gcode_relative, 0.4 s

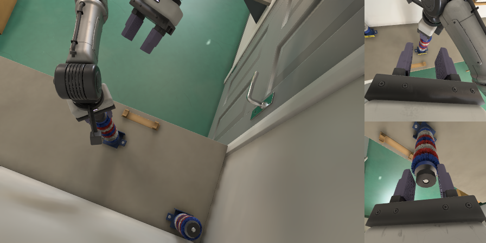R 245 -121 260, 0 -1 -100, 52 -85 1, 43. L 128 -20 446, 70 -45 -55, -54 -84 0, 43. Base. Camera 459 55 841, -36 9 -93, -9 99 13

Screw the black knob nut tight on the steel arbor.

T1 G91 G1 X-0.1 Y-0.2 Z1.0 A0.3 B0.2 C45.2 S42.6
